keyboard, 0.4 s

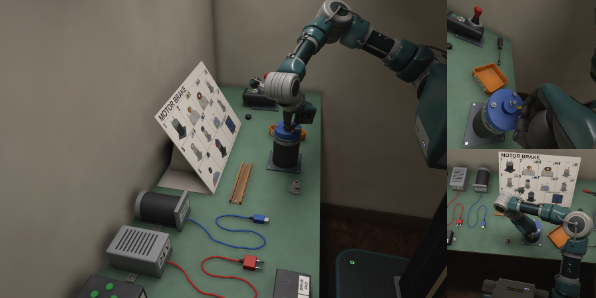R 196 528 807, 2 100 4, 68 -4 73, 1, tips 18 34 107, 19 55 108, 7 45 65, -10 42 57, -21 41 52. Base. Camera 682, -2 59 80, 100 4 0

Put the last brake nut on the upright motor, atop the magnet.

> f1 s2 i1 j4 x1
